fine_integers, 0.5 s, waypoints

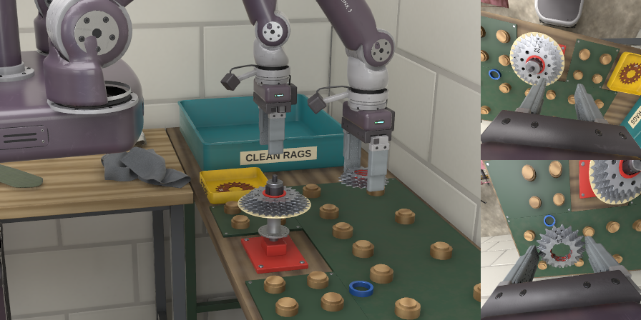R 520 -144 205, 1 -1 -100, -1 100 -1, 84. L 421 67 205, 0 0 -100, 4 100 0, 53. Base. Camera -35 -1293 670, 26 91 -33, 96 -28 0
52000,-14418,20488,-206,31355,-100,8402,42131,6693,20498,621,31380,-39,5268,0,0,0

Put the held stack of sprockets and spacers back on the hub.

45887,-6275,20490,-224,31413,-38,7182,45003,20032,20476,595,31392,64,5268,8,10,-1
